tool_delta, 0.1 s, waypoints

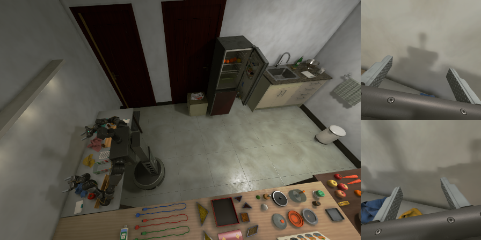R -1246 1340 781, -83 23 -51, -53 -1 85, 70. L -1160 1342 242, -94 21 -27, -29 -6 96, 100. Base. Camera 1702, -2 79 61, 100 3 0

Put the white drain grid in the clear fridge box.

R487487508504491499480 L490486522507494494500 B500500501
